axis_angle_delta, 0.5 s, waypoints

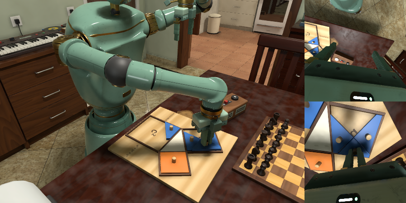R 658 -112 46, 0 0 -100, 50 86 1, 12. L 358 202 302, 0 0 -100, 0 100 0, 110. Base. Camera 869 -689 592, -52 66 -54, 79 61 -1

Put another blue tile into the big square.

right position: -4.6 -0.1 3.9; rotation: 0.55 -0.78 0.31 0.1; gripper: 0.0
left position: 0.0 0.0 0.0
base: 0.0 0.0 0.0
